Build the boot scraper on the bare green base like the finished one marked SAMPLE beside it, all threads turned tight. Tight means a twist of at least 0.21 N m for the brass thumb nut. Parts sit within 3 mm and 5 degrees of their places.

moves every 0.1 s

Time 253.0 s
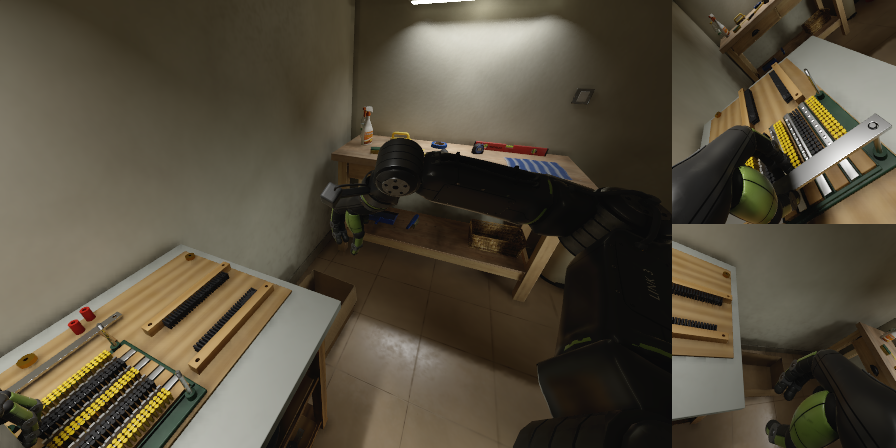C533 R506581360500600499450501587030t515524624i524569625m506569625r490540566l479539559e593546323 L383617285502600498457500410016t515469624i522438625m506438625r490457556l478458551e373555192

L501510499
L501521500
L501522500
L501516499
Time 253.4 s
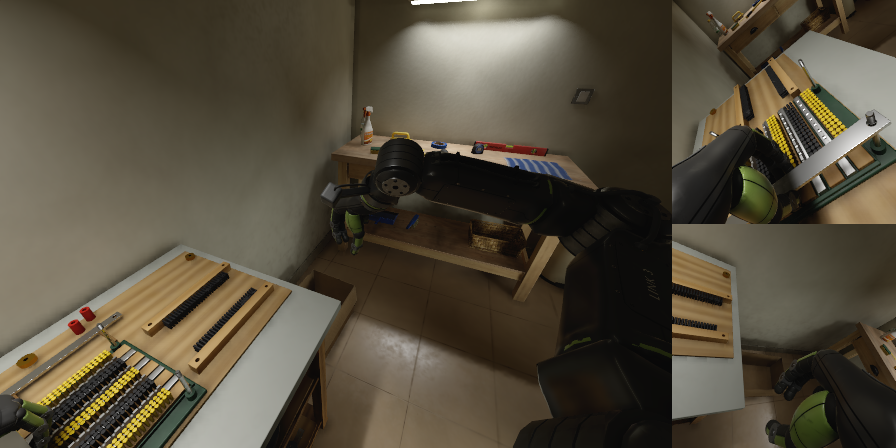C533 R506581360500600499450501587030t515524624i524569625m506569625r490540566l479539559e593546323 L383624285502600498457500410016t515469624i522438625m506438625r490457556l478458551e372557193

L501508499
hold
hold
L501499499t502476491i499514495m499511495
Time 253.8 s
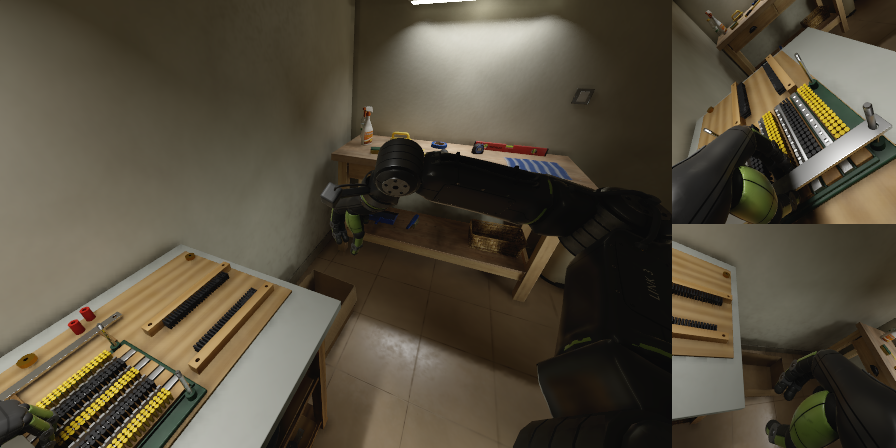C533 R506581360500600499450501587030t515524624i524569625m506569625r490540566l479539559e593546323 L383627285502600498457500410016t515469624i522438625m506438625r490457556l478458551e372558194

Lt500492498i500505499m500504499
Lt500501500i500499500m500499500
Lt500503500i499497500m500497500
Lt500504500i499495500m500495500
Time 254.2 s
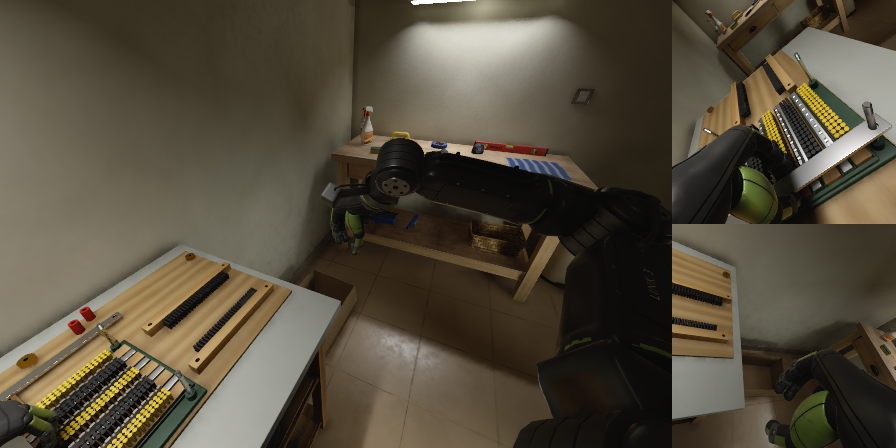C533 R506581360500600499450501587030t515524624i524569625m506569625r490540566l479539559e593546323 L383627285502600499457500410020t515472624i522437626m506437625r490457556l478458551e372558194

L499496499500499500500t500505500i500493500m500493500r500502504l500502503
L493485499500498500500t500504500i501494500m500495500r500501504l500501503
L483474499500496500500t500502500i502497500r500502507l501502506
L469474499500492500500l501500504e501492495
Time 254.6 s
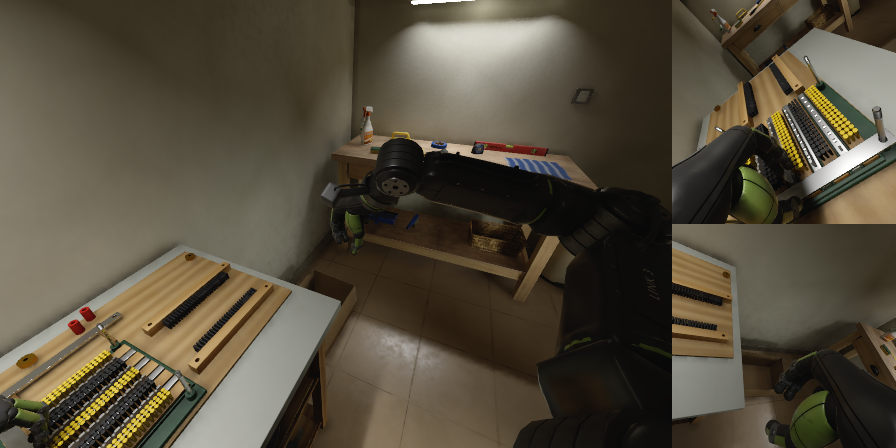C533 R506581360500600499450501587030t515524624i524569625m506569625r490540566l479539559e593546323 L379621285502600499460500408031t515476624i523430626m506431625r490459560l478460554e372556192

L457479498500488501500r500500504l500500503e501493497
L452482498500486501500t500499500r500500502l500500502e501495499
L450483498500486501500r500500502e500496502
L450482498500486501500
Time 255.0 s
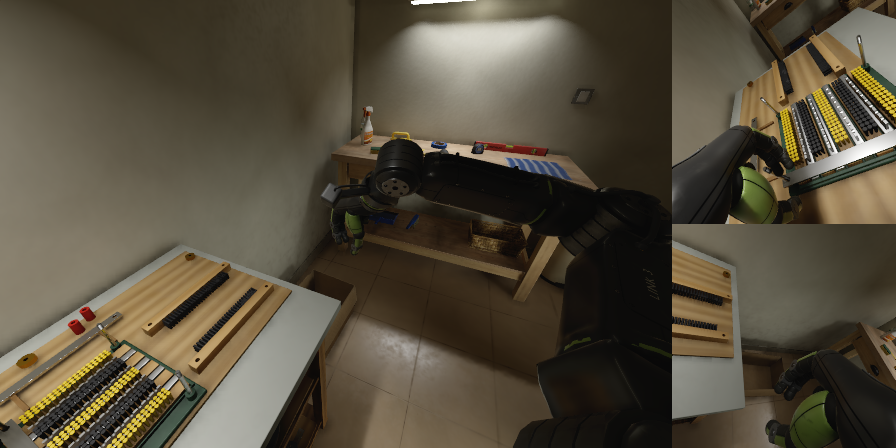C533 R506581360500600499450501587030t515524624i524569625m506569625r490540566l479539559e593546323 L359613285502600499479500402031t515476624i524430626m506430625r490459565l478460558e373554191

L451486498500486501500l501500501
L455502498500487501500r500500501
L459519499500488502500l500501501
L464533499500490502500l500501501
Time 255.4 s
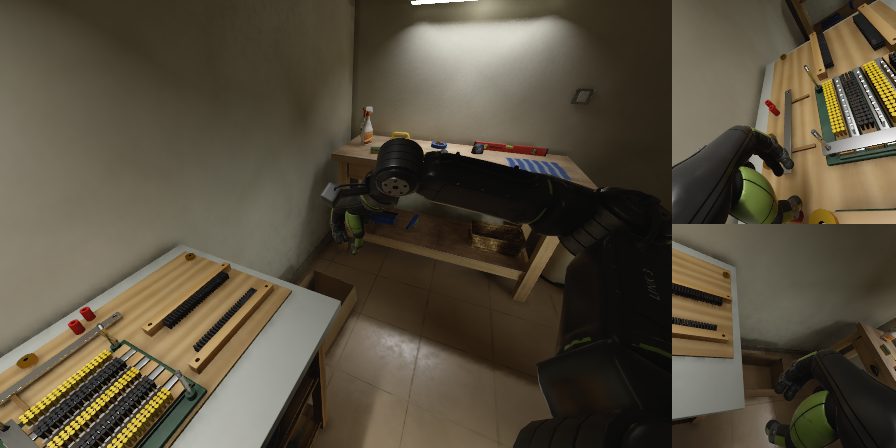C533 R506581360500600499450501587030t515524624i524569625m506569625r490540566l479539559e593546323 L338614284501600499499499400030t515476624i524430626m506430625r490460566l479460559e372555196

L470539499500492501500
L476536499500493501500
L482528499500494501500
L491515498
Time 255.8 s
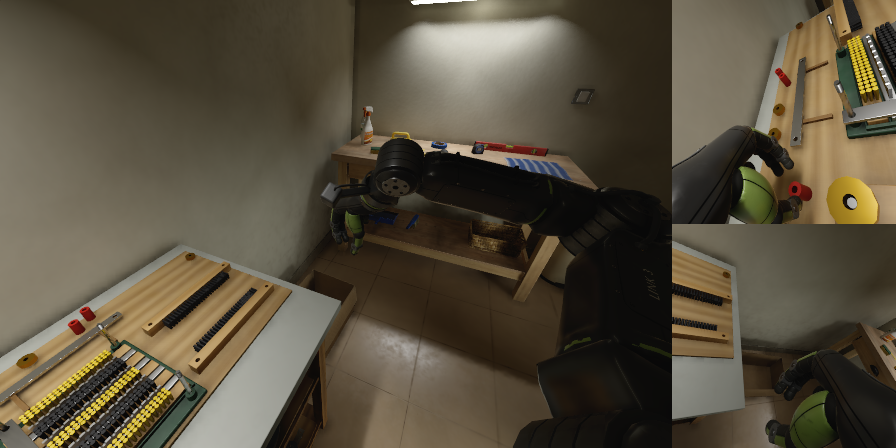C533 R507581360500600499450501587030t515524624i524569625m506569625r490540566l479539559e594546323 L327629284501600499510499400030t515476624i524430626m506430625r490460566l478461560e372561204

hold
L502498500500500501500
hold
L501499500
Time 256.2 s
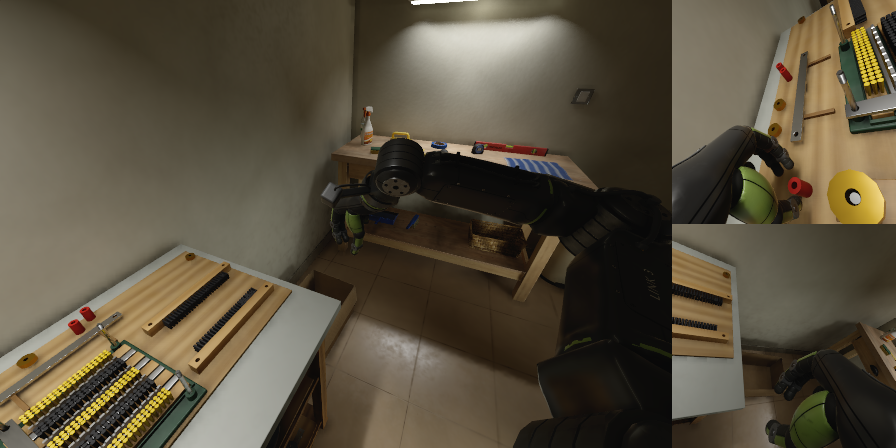C533 R507581360500600499450501587030t515524624i524569625m506569625r490540566l479539559e593546323 L326630284500600499510499401030t515476624i524430626m506430625r490460566l478461560e372562204

hold
L501500499
L501505499e501499502
L501510499
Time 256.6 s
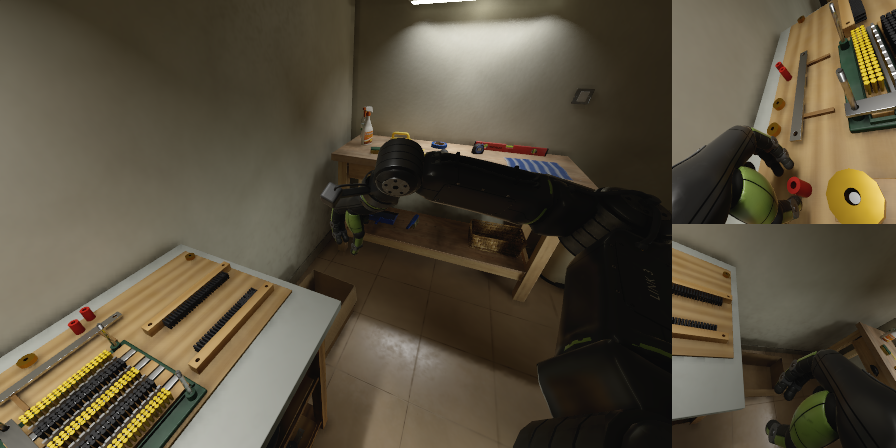C533 R506581360500600499450501587030t515524624i524569625m506569625r490540566l479539559e593546323 L326632283500600499510499401030t515476624i524430626m506430625r490460566l478461560e372561204

L501511500
L501511499500500501500
L501506499
L501501500
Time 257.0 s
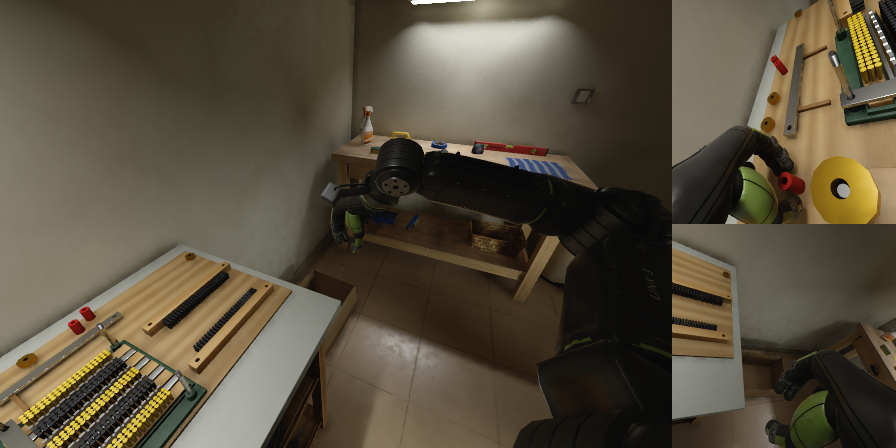C533 R506581360500600499450501587030t515524624i524569625m506569625r490540566l479539559e593546323 L326636283499600499510499401030t515476624i524430626m506430625r490460566l478461560e372563205

hold
hold
Lt500495500i500506500m500505500
hold
Li500506500m500505500
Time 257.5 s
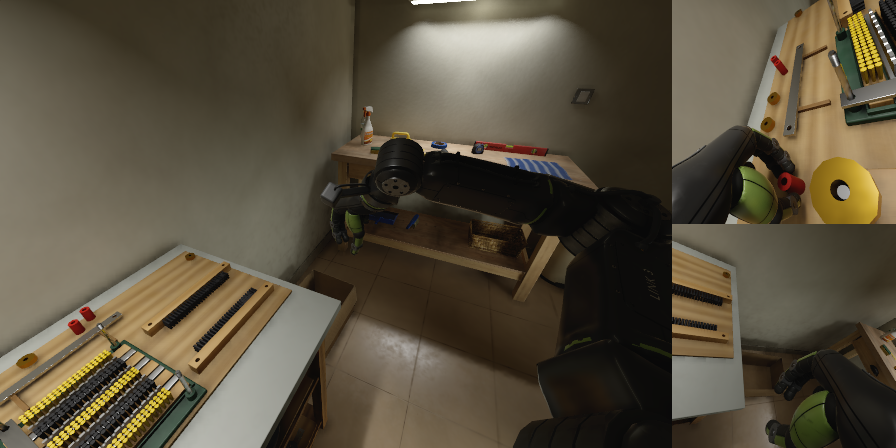C533 R506581360500600499450501587030t515524624i524569625m506569625r490540566l479539559e593546323 L326637284499600499510499401021t515471624i524435626m506435625r490460566l478461560e372563206

Lt500496500i500506500m500505500
Lt500496500i500506500m500505500
Lt500496500i500506500m500505500
Lt500501500i500502499m500505500
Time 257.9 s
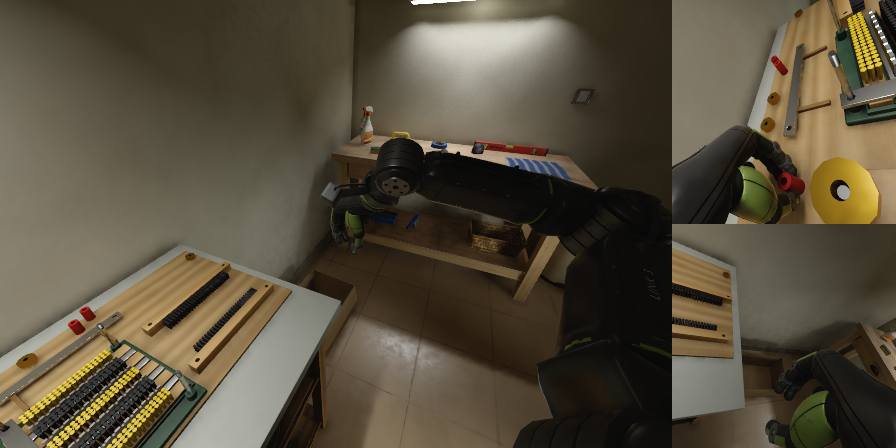C533 R506581360500600499450501587030t515524624i524569625m506569625r490540566l479539559e593546323 L326637284499600499510499401014t515469625i524440626m506440625r490460566l478461560e372563206

Lm500505500
Lm500505500
Lt501495499i499502499m500501499
Lt501489497i499505499m500502498r500500498l501500498
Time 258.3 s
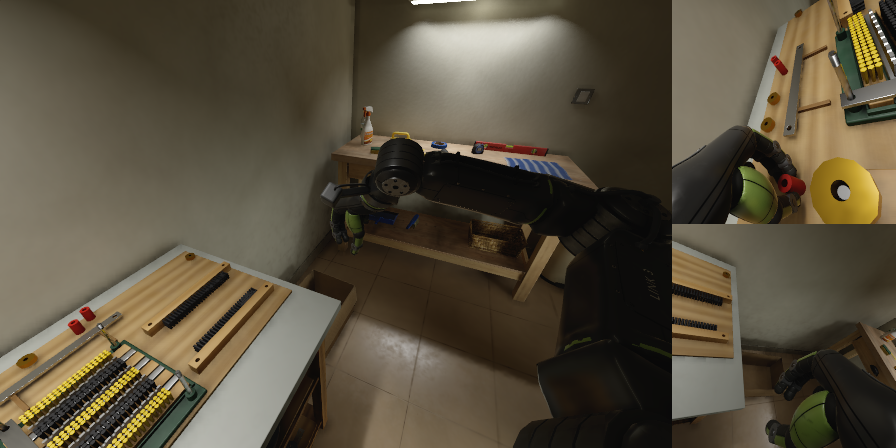C533 R506581360500600499450501587030t515524624i524569625m506569625r490540566l479539559e593546323 L326637284499600499510499401013t515470625i524441625m506443626r490460566l478461560e372563206

Lt501484495i499507498m500504497r500500497
L502496499t501486496l501500497
L505484501t501490498i499506498r500500497l501500497
L510470504r500500497
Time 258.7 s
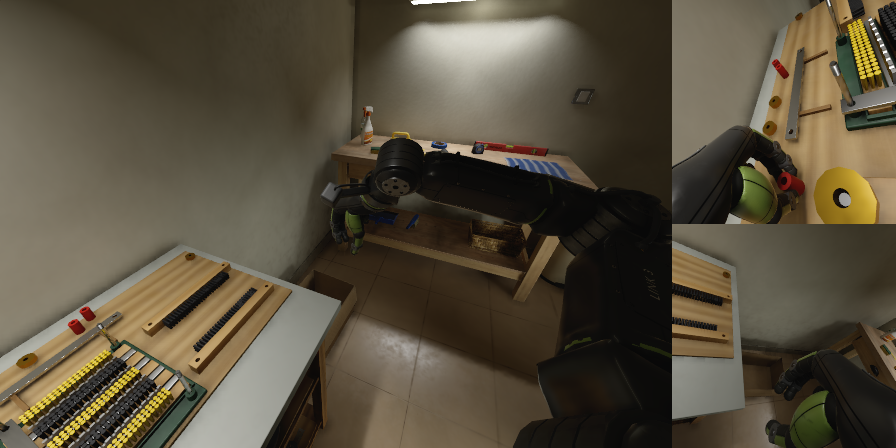C533 R507581360500600499450501587030t515524624i524569625m506569625r490540566l479539559e594546323 L328632284499600499510499401011t514468624i524441625m506443625r490460562l479461556e372562205

L520464508i498506498r500500497l500500498
L530465512r500500497l500500498
L534465514500501499500e501483494
L535465515t502488497i499507498r500499497l500499498e501483496
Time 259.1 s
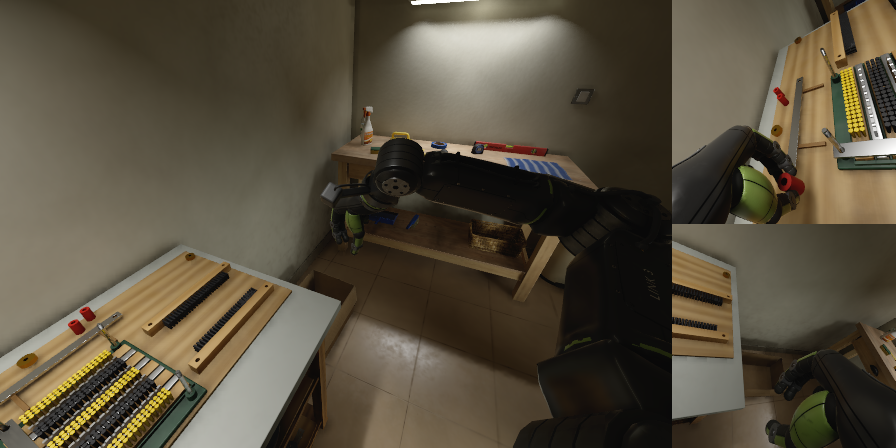C533 R506581360500600499450501587030t515524624i524569625m506569625r490540566l479539559e593546323 L338619289499600499510499400011t514468624i524441625m506443625r490460560l479461554e372555200

L534465515t502486496i499508498m500506498l500499498e501485498
L533469514i498508497m500506497r500499498e501488500
L531481513r500499498l500499499e500493505
L527495510500501500500l500499499e500497505
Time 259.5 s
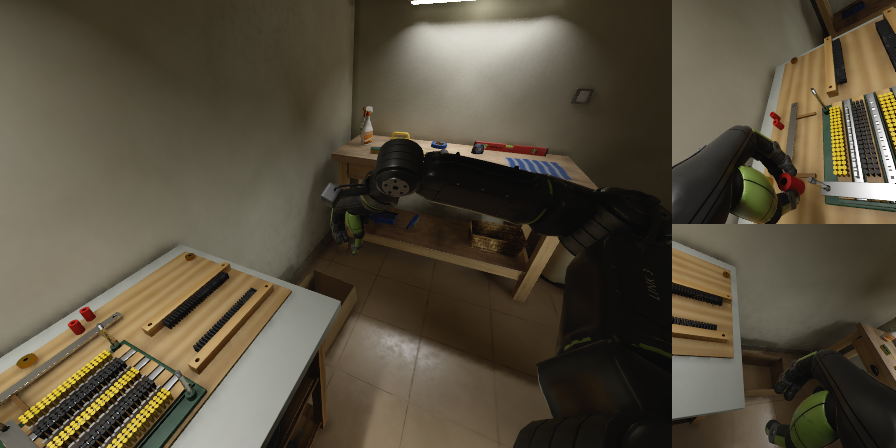C533 R506581360500600499450501587030t515524624i524569625m506569625r490540566l479539559e593546323 L353607296499600499510499400011t514468624i524442625m506443625r490459557l478459552e372550200

L516500506t502488497i499507498m499505498r500499499l500499499e500498504
Lt502491497i499506498m500504498r499499499l500499499
Lm500504498r499498499
hold
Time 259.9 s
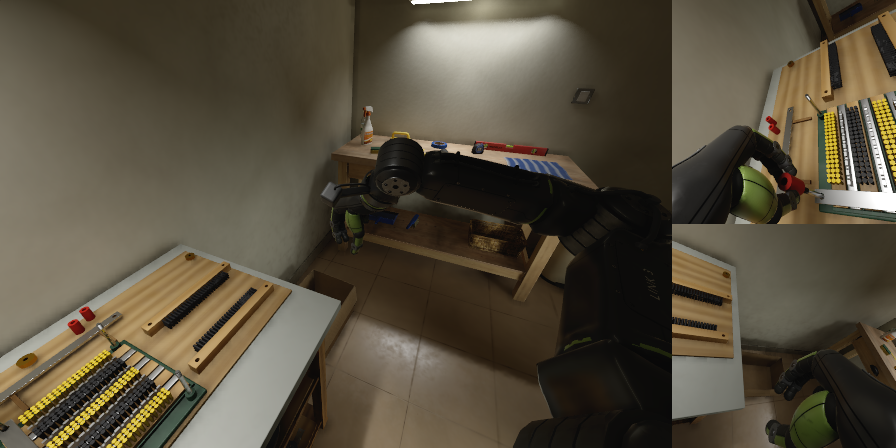C533 R506581360500600499450501587030t515524624i524569625m506569625r490540566l479539559e593546323 L356607297499600499509499400011t515469624i524442625m506443625r490457556l478458551e372549200

Lt501490497
L500502499500500498500
L499505499500500497500
L500505499
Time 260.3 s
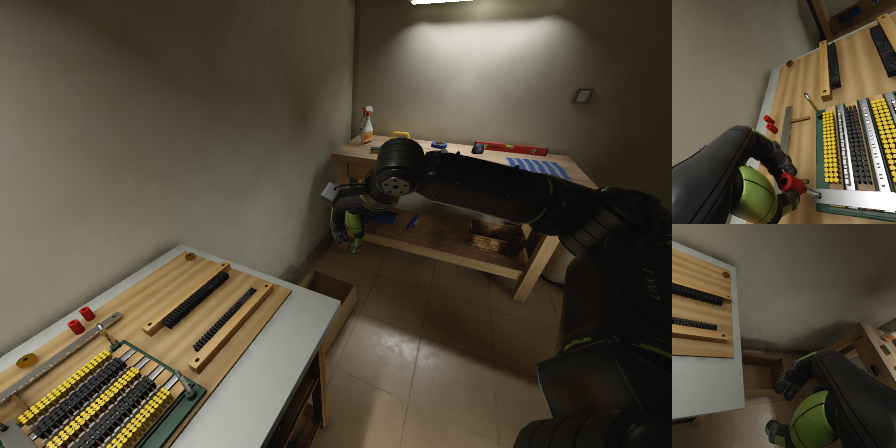C533 R506581360500600499450501587030t515524624i524569625m506569625r490540566l479539559e593546323 L356609297502600499509499400011t515469624i524442625m506443625r490457556l478458551e372550201

L500503500
L501503499
L501503499
L501504499
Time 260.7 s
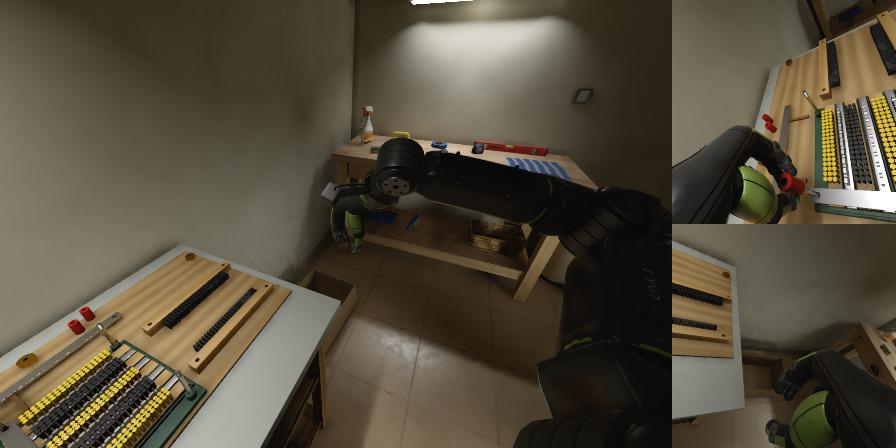C533 R506581360500600499450501587030t515524624i524569625m506569625r490540566l479539559e593546323 L356611297502600499509499400011t515469624i524442625m506443625r490457556l478458551e372550201

L501504499
hold
hold
hold
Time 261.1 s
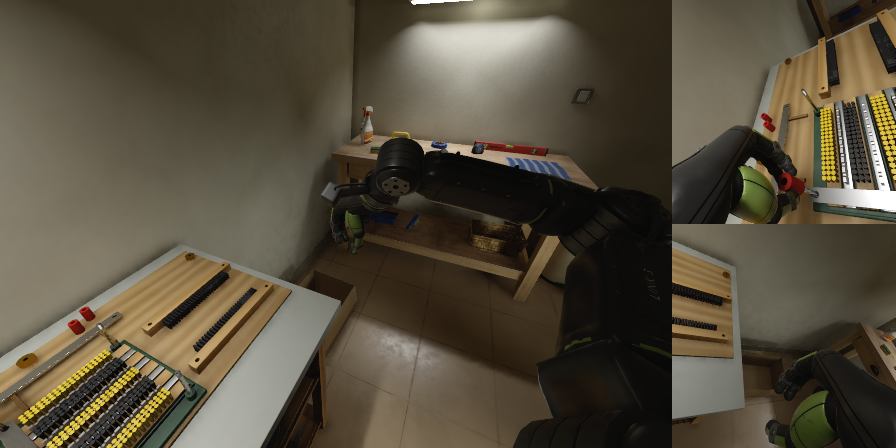C533 R506581360500600499450501587030t515524624i524569625m506569625r490540566l479539559e593546323 L356612297502600499509499400011t515469624i524442625m506443625r490457556l478458551e372551201

L500510499
L500521500
L501527500
L500527500
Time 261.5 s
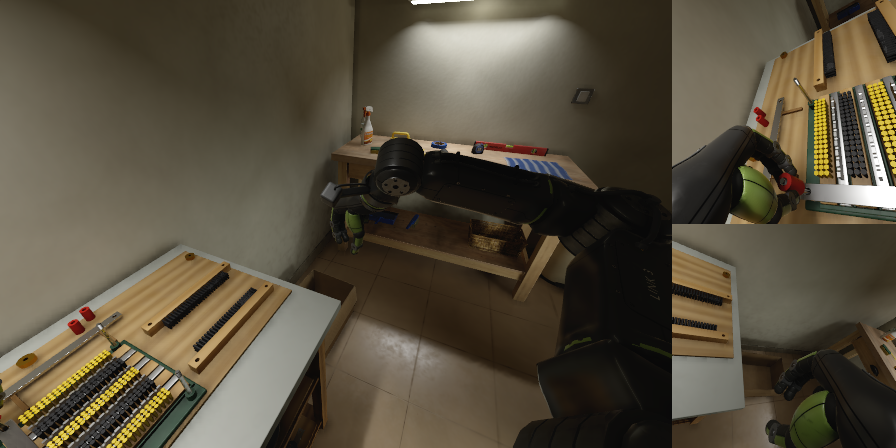C533 R506581360500600499450501587030t515524624i524569625m506569625r490540566l479539559e593546323 L356621297502600499509499400011t515469624i524442625m506443625r490457556l478458551e372553202

L500522499
L501516499
L501508499e501499504
Le500496504
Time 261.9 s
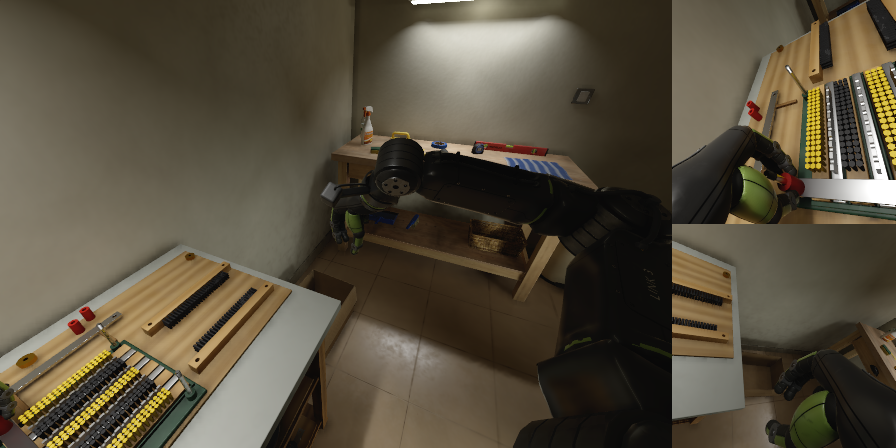C533 R506581360500600499450501587030t515524624i524569625m506569625r490540566l479539559e593546323 L356628297502600499509499400011t515469624i524442625m506443625r490457556l478458551e371555204

hold
hold
Lt501493498i499505498m500502499
Lt500498500i500502500m500501500
Lt500501500i500499500m500499500
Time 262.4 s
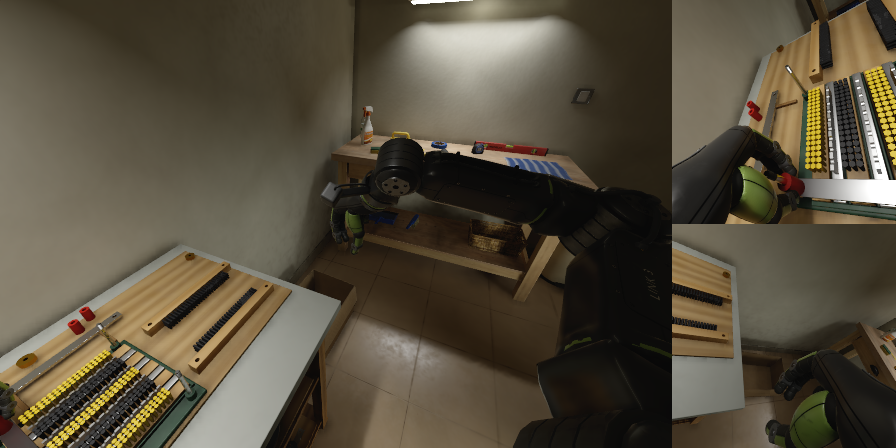C533 R506581360500600499450501587030t515524624i524569625m506569625r490540566l479539559e593546323 L356628297502600499509499400012t515469624i524441625m506443625r490457556l478458551e371555204

Lt500503500i500497500m500497500
Lt500505500i500495500m500495500
L501496500t500509500i500488500m500487500r500502504l501502504
L501483499t501505500i500491500m500489500l500501503
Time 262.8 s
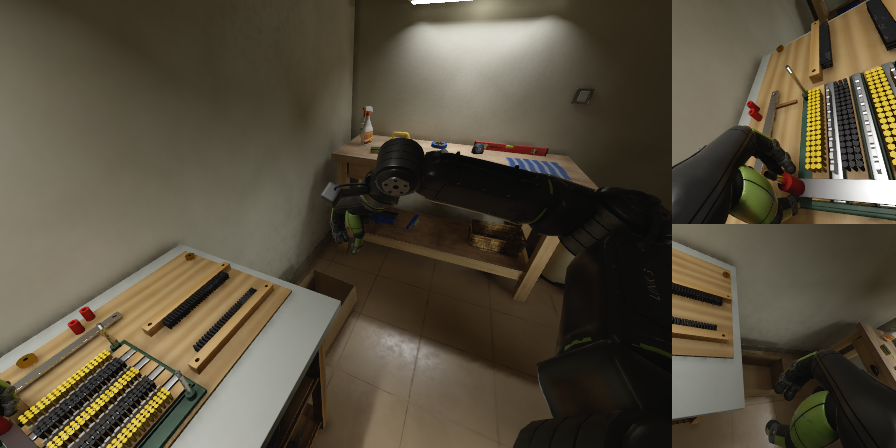C533 R506581360500600499450501587030t515524624i524569625m506569625r490540566l479539559e593546323 L356627297502600499509499400024t514475624i524435626m506436625r490457556l478459551e371554204

L500467498m500494500r500502507l501502506
L497457494t500499500m500499500r500501504
L492455488t500499500r500500504l500500503
L481466477r500500502l500500502
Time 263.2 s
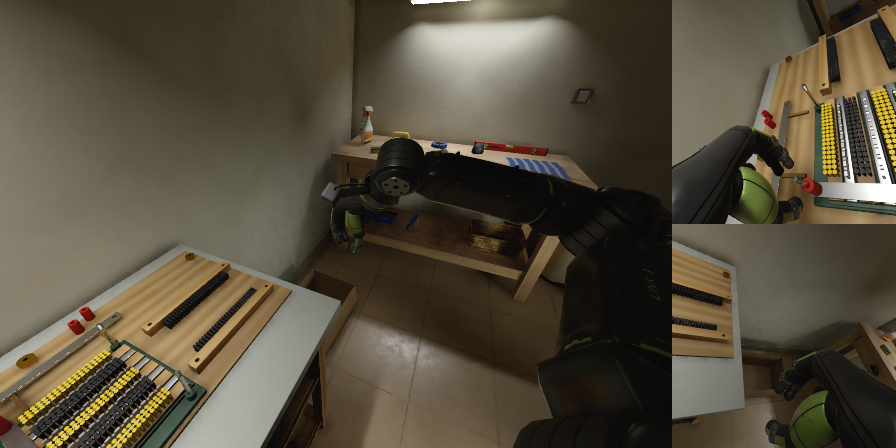C533 R506581360500600499450501587030t515524624i524569625m506569625r490540566l479539559e593546323 L354611295502600500509499400032t515477624i524430625m506430625r490459563l478461557e372551199

L472481466499500501500r500500502
L467491460r500500502
L467496460l501500501
L468507462500499500500r500501501
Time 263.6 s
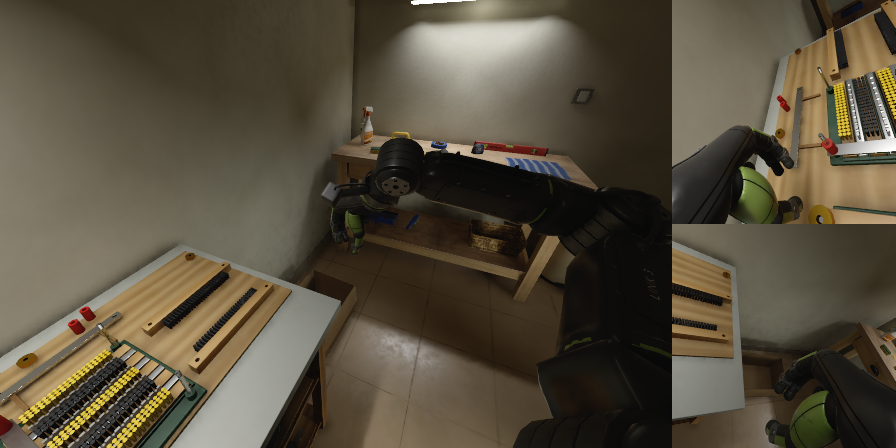C533 R506581360500600499450501587030t515524624i524569625m506569625r490540566l479539559e593546323 L340606279501600499509499400032t515476624i524430625m506430625r490459565l478461559e373552189

L470517464e504504487
L470522464e502504491
L471524465500500501500e502506493
L471525464e501507497
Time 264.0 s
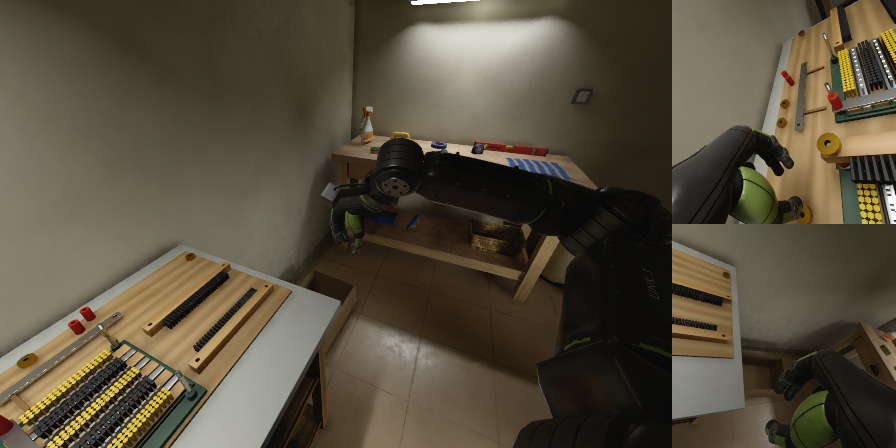C533 R506581360500600499450501587030t515524624i524569625m506569625r490540566l479539559e593546323 L326615263501600499510499400032t515476624i524430625m506430625r490460566l479461559e374555184

L471524464500499501500e500506501
L471524465
L472523467
L477520471500500501500
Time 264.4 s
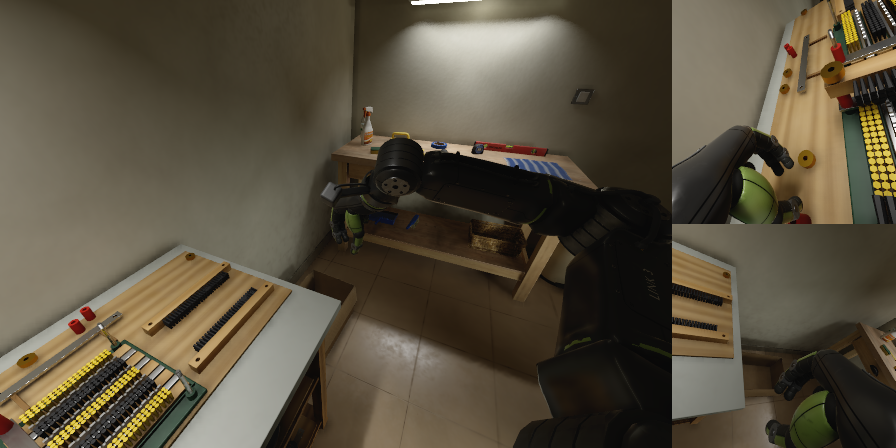C533 R506581360500600499450501587030t515524624i524569625m506569625r490540566l479539559e593546323 L315625250501600499511499401032t515476624i524430625m506430625r490460566l479461559e374558187

L482515477
L491508487
hold
L501498499
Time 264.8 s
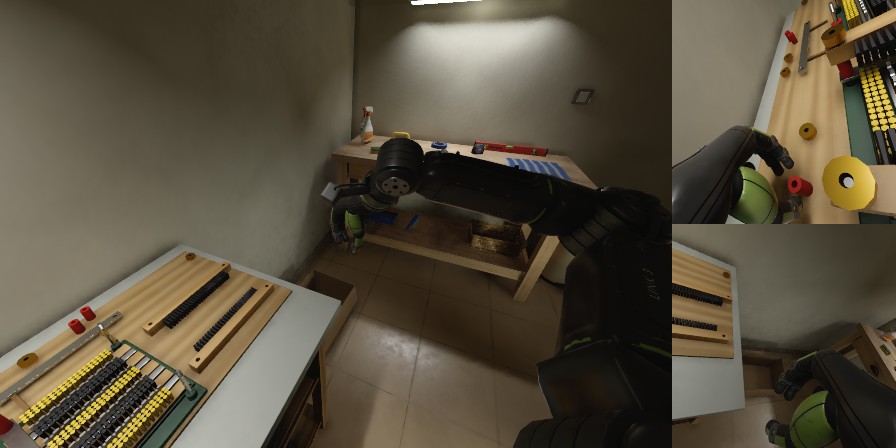C533 R507581360500600499450501587030t515524624i524569625m506569625r490540566l479539559e594546323 L308631242500600499511499401032t515476624i524430625m506430625r490460566l479461559e373561190

hold
L501498500
hold
hold
L503504500i499501500
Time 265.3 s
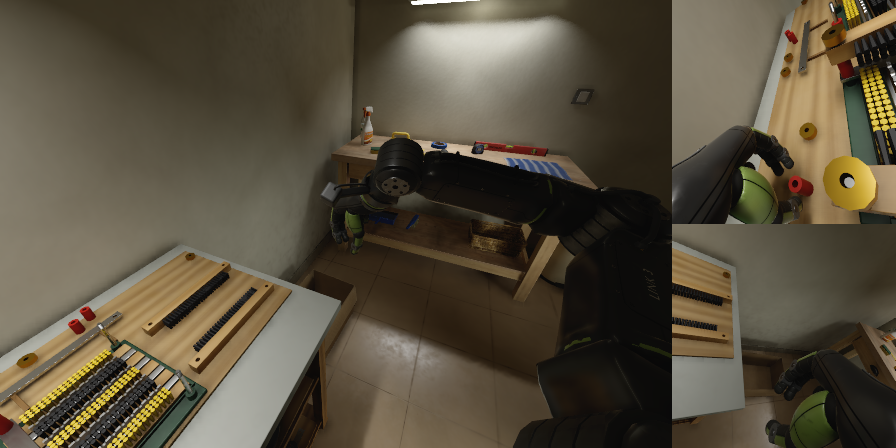C533 R506581360500600499450501587030t515524624i524569625m506569625r490540566l479539559e593546323 L308631242500600499511499401032t515476624i524430625m506430625r490460566l479461559e373561190

L504509501
L503511500
L502510500
L501505500
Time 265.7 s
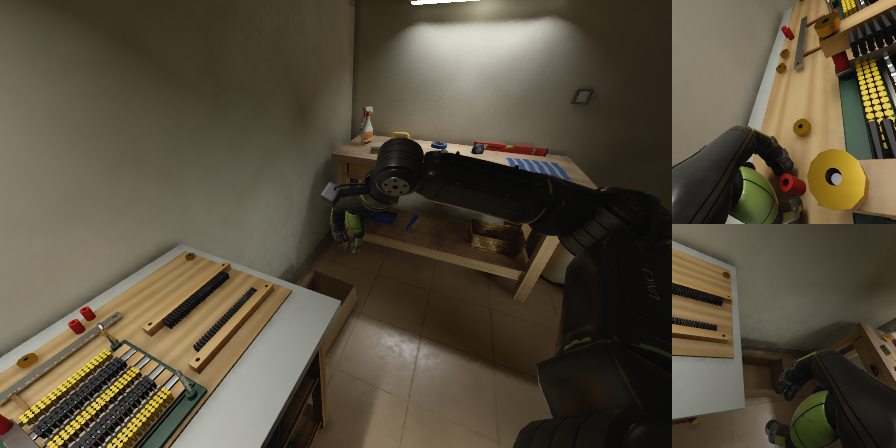C533 R506581360500600499450501587030t515524624i524569625m506569625r490540566l479539559e593546323 L309636242500600499511499401031t515476624i523431625m506430625r490460566l479461559e373563191

L501500500499500501500
hold
L501498499500500500500
hold
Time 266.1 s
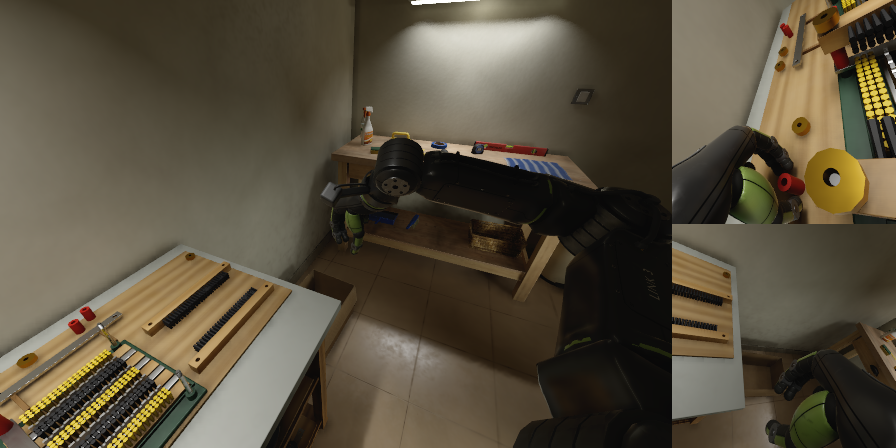C533 R506581360500600499450501587030t515524624i524569625m506569625r490540566l479539559e593546323 L309636242500600499511499401031t515476624i523431625m506430625r490460566l479461559e373563192

hold
Lt500495500i500505500m500505500
hold
Lt500495500i500505500m500505500
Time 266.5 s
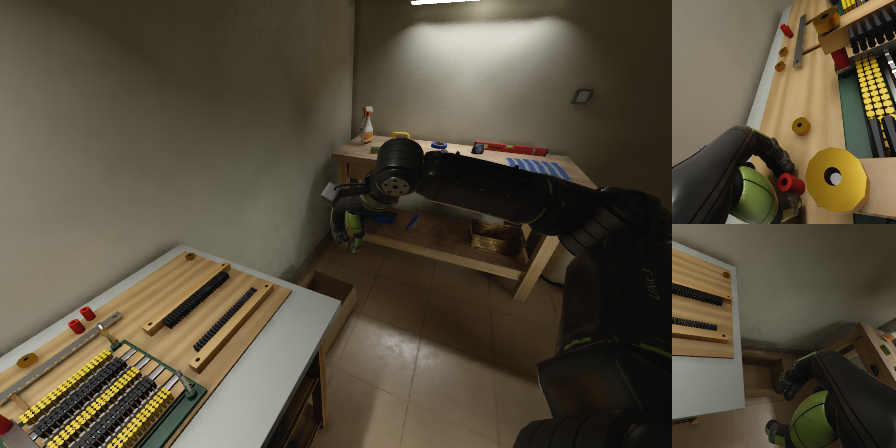C533 R506581360500600499450501587030t515524624i524569625m506569625r490540566l479539559e593546323 L309636242500600499511499401023t515472624i523435625m506434625r490460566l479461559e373563192

Lt500496500i500505500m500505500
Lt500496500i500505500m500505500
Lt500496500i500505500m500505500
Lt500498500m500505500
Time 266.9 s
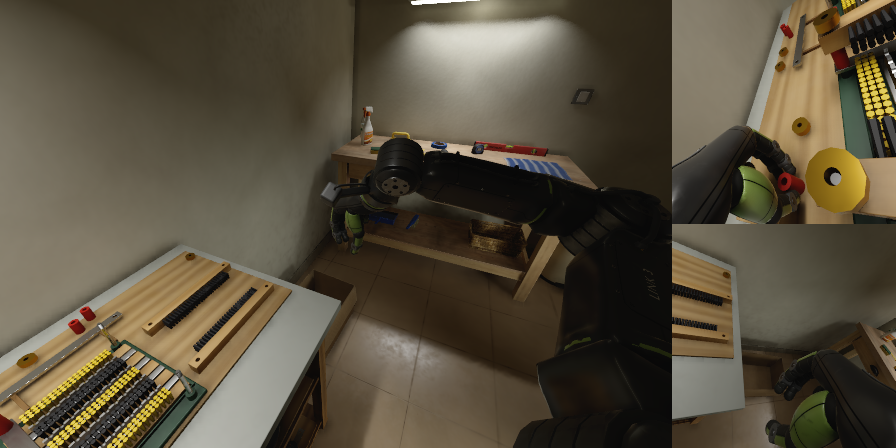C533 R506581360500600499450501587030t515524624i524569625m506569625r490540566l479539559e593546323 L309636242500600499511499401015t515469625i524439626m506440625r490460566l479461559e373563192

Lt500501500i500500499m500505500
Lt500498500i500502500m500501500
Lt501492498i500504499m500501499
Lt501486496i499507498m500503498r500500497l500500497
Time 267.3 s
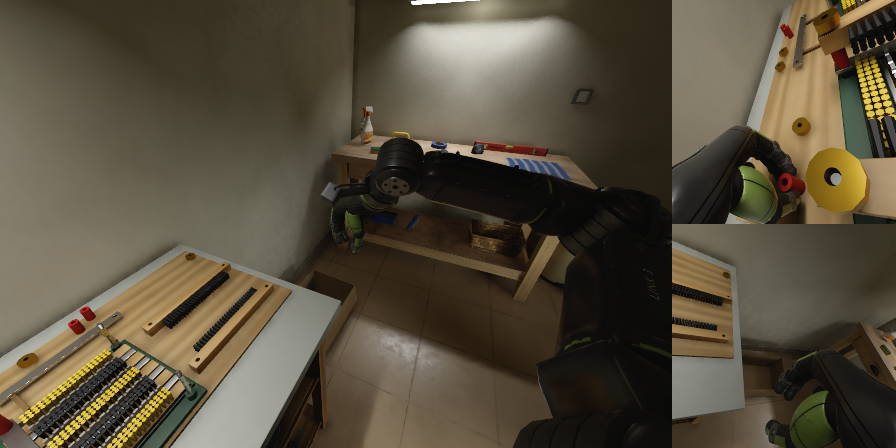C533 R506581360500600499450501587030t515524624i524569625m506569625r490540566l479539559e593546323 L309636242500600499511499401013t515469625i524440626m506441625r490460566l479461559e373563192

Lt501489497i499505498
L502496500t501489497i499506498r500500497l501500497
L506483502500502500500i499507498m499504498r500500497l501499498
L511468505500504500500l501499498
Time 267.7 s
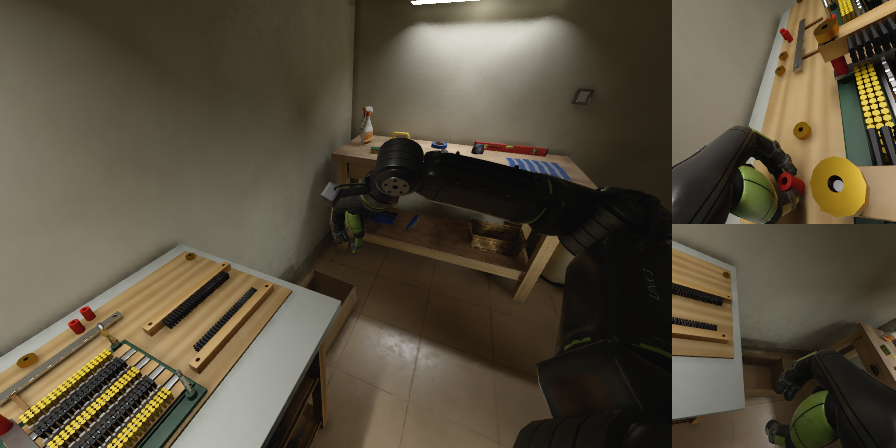C533 R506581360500600499450501587030t515524624i524569625m506569625r490540566l479539559e594546323 L310634242500600498509498400012t515468624i524440626m506442625r490460562l479460556e374562190

L521460510500507500500r500500497l500500498
L531461514500511500500t501489497m500504498r500499497l500500498
L536463517500513500500t501488497l500500498
L538467518500513500500t502487496i498508497m500505498r500499498l500499498
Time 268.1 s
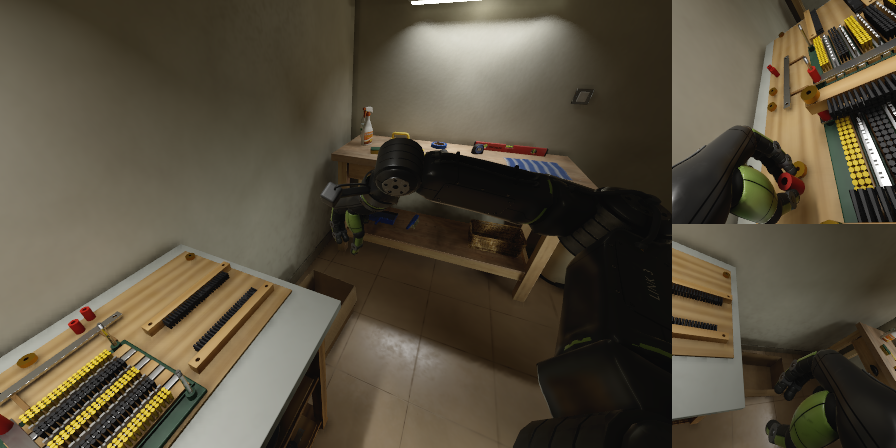C533 R506581360500600499450501587030t515524624i524569625m506569625r490540566l479539559e593546323 L323616249499600498492498400012t515468624i524440626m506442625r490459558l479460553e375557181

L542474519500514500500t502485495r500499498
L547480519500516499500i498509497l500499499
L549484518500516499500t502486496r500499499l500499499
L549486517501515499500m500506497r500499499
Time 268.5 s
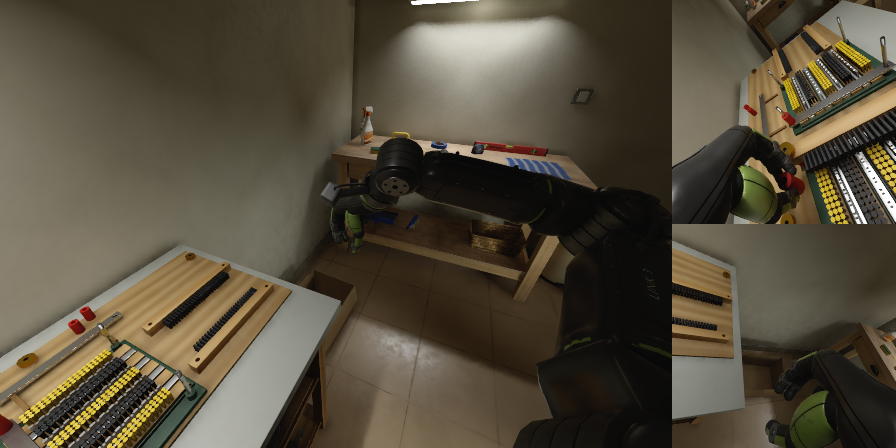C533 R506581360500600499450501587030t515524624i524569625m506569625r490540566l479539559e593546323 L340608256499600498472498404011t515467624i524440626m506442625r490459557l478459551e377556177

L551491516501515499500
L552496515500515499500
L552498513500515500500
L552498512500515500500
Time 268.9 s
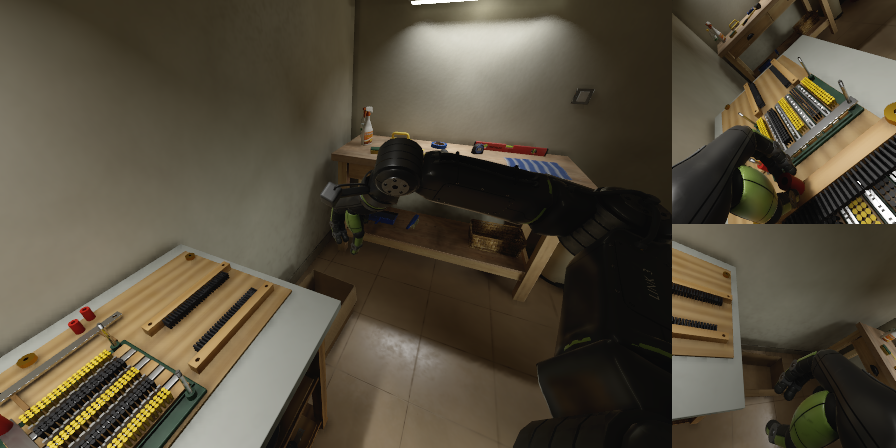C533 R506581360500600499450501587030t515524624i524569625m506569625r490540566l479539559e593546323 L365606264498600499448498414011t515468624i524441626m506442625r490458556l478458551e377556176

L552498512500514499500e498497506
Re500498499 L552498511500514499500e497495509
L553499510500514499500
L552500509501513500500
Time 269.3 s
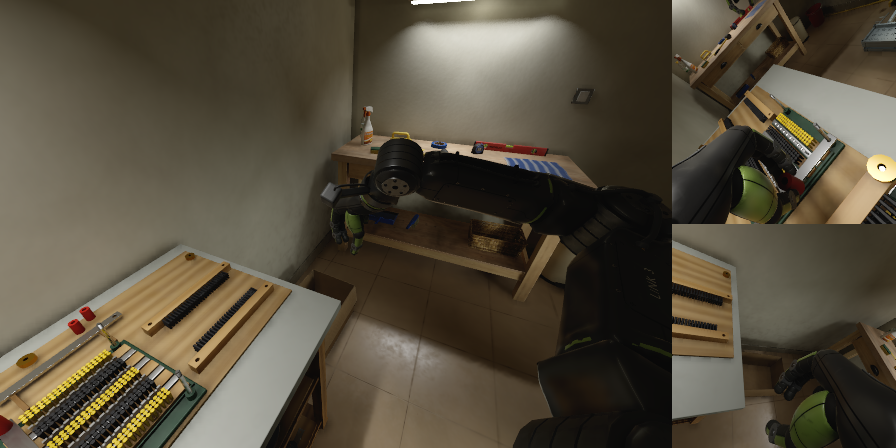C533 R506581360500600499450501587030t515524624i524569625m506569625r490540566l479539559e593546323 L388606269498600499431498427011t515468624i524441626m506442625r490458556l478458551e376555179

L553501508500513500500
L551501507500513499500
L545500506500511499500m500505499r499499499
L535500504500508499500
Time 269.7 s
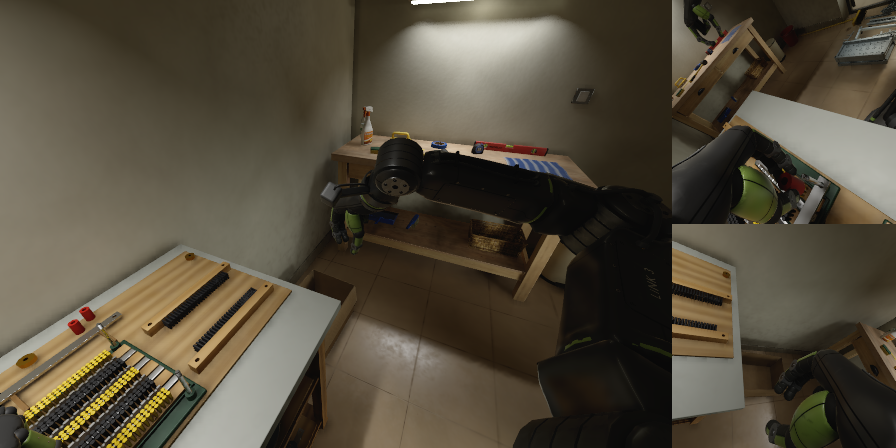C533 R506581360500600499450501587030t515524624i524569625m506569625r490540566l479539559e593546323 L408607272499600499420498441011t515467624i524440626m507442625r490457556l478458551e373554187

L519500502501505500500
L506499500
hold
hold
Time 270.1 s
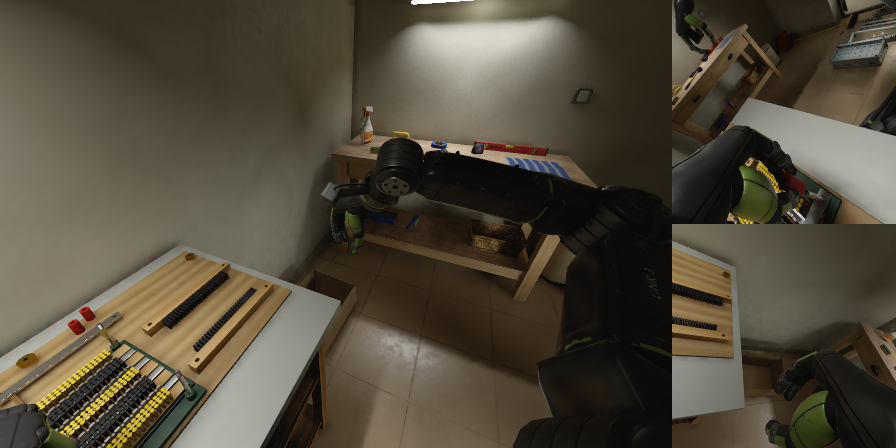C533 R506581360500600499450501587030t515524624i524569625m506569625r490540566l479539559e593546323 L411607273498600500418499443011t515467624i524440626m507442626r489457556l478458551e373554190

hold
hold
L500500500
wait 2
L500499499
hold
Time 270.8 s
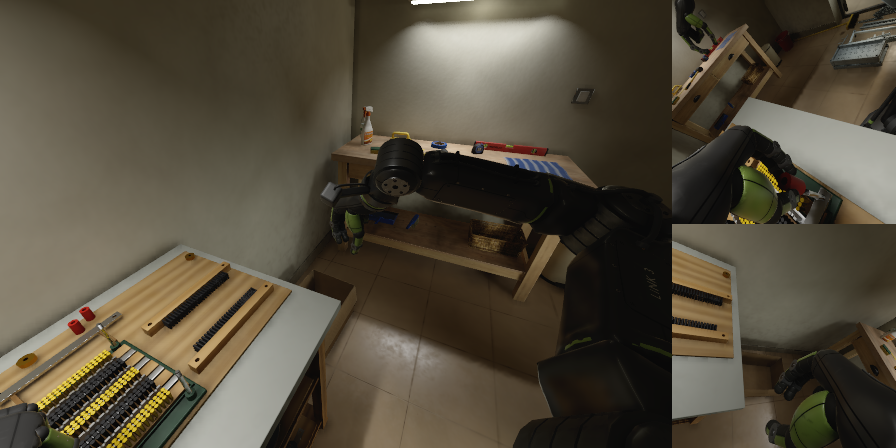C533 R506581360500600499450501587030t515524624i524569625m506569625r490540566l479539559e593546323 L411607273499600500418499443011t515467624i524440626m507442626r489457556l478458551e373554190

hold
L498502499500500499500
L497504498501500498500
L498504498
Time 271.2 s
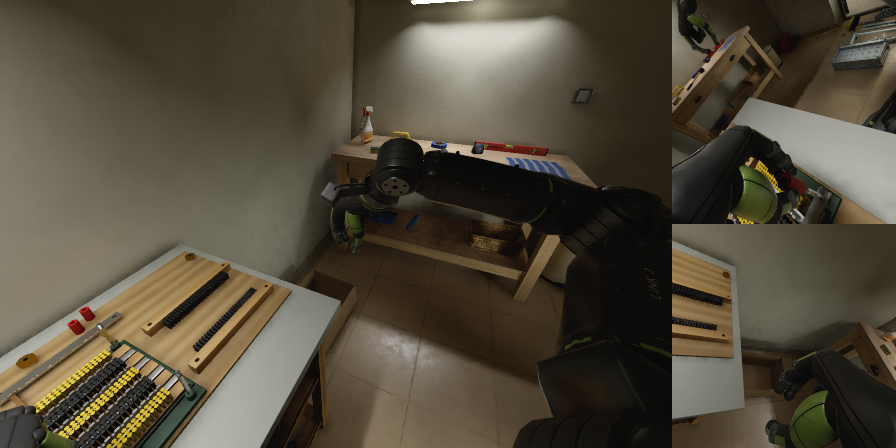C533 R506581360500600499450501587030t515524624i524569625m506569625r490540566l479539559e593546323 L410608273500600501418501443011t515467624i524440626m507442626r489457556l478458551e373554189

L500503499
L501503500
L501504500
L500504499
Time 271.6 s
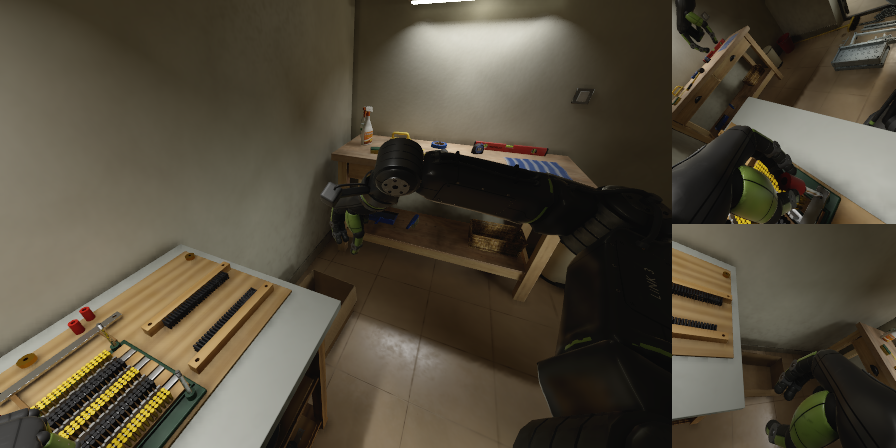C533 R506581360500600499450501587030t515524624i524569625m506569625r490540566l479539559e593546323 L410610273500600501418501443011t515467624i524440626m507442626r489457556l478458551e373555189

L500504499m499506497
hold
hold
hold
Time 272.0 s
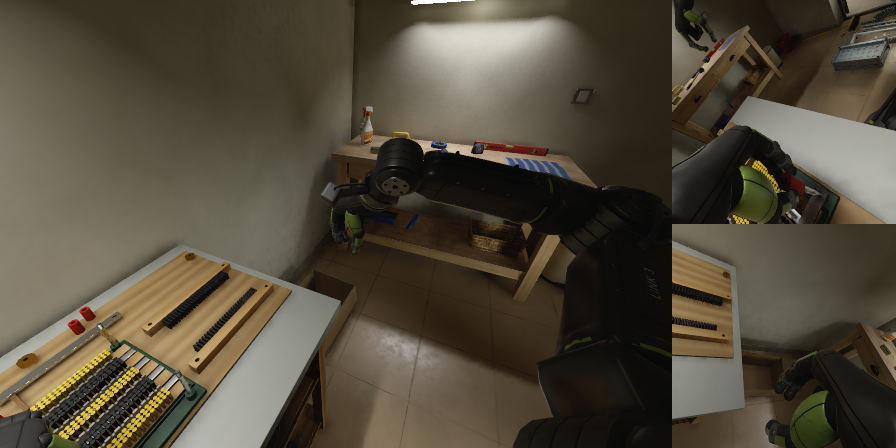C533 R506581360500600499450501587030t515524624i524569625m506569625r490540566l479539559e593546323 L410611273500600501418501443011t515468624i524440626m506442625r489457556l478458551e373555189

L501511499e500499503
L500522500499500499500e499502505
L500527501498499499500e498504508
L500527500498499499500
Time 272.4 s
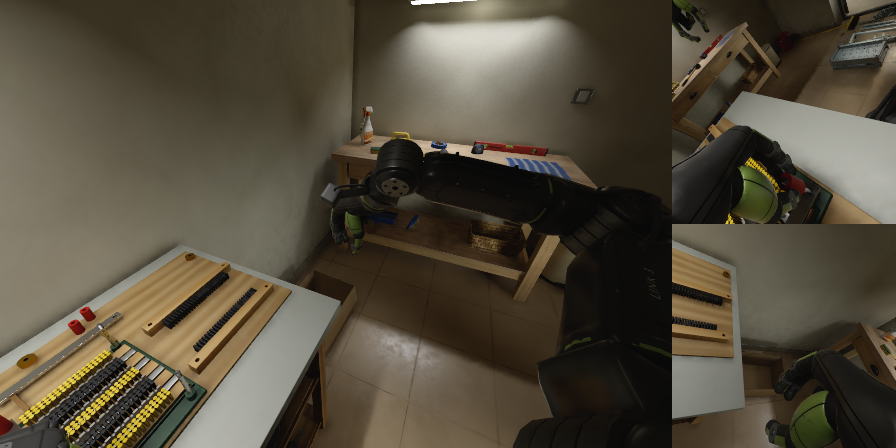C533 R506581360500600499450501587030t515524624i524569625m506569625r490540566l479539559e593546323 L410621273502600498418500442011t515468624i524440626m506443625r489457556l478458551e373556191

L500522500499500499500
L500517500
L500509500
hold
